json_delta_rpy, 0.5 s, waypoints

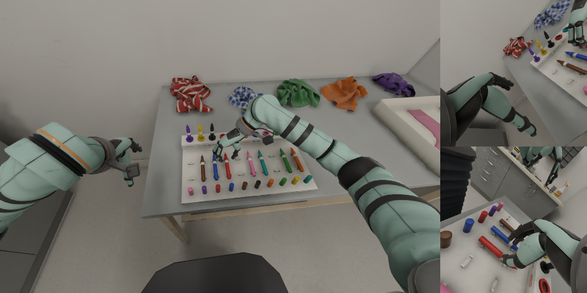R 470 -84 65, -14 3 -99, -3 100 3, 30, tips 12 18 104, 20 60 106, 5 61 105. L 400 170 177, 0 0 -100, -100 0 0, 81, tips 13 10 103, 18 -89 104, 3 -90 105. Base. Camera 152 -10 540, 61 -9 -79, -13 -99 2

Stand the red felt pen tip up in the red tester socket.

{"right": {"position": {"x": -0.3, "y": -0.8, "z": -8.8}, "rotation": {"roll": -1.7, "pitch": 6.6, "yaw": -1.8}, "thumb": {"thumb_x": 0.1, "thumb_y": 0.1, "thumb_z": 0.5}, "index": {"index_x": 0.0, "index_y": 0.1, "index_z": 0.0}, "middle": {"middle_x": 0.0, "middle_y": -0.1, "middle_z": 0.0}}, "left": {"position": {"x": 0.0, "y": -0.1, "z": 0.2}}, "base": {"forward": 0.2, "left": 0.0, "turn_left": 0.0}}
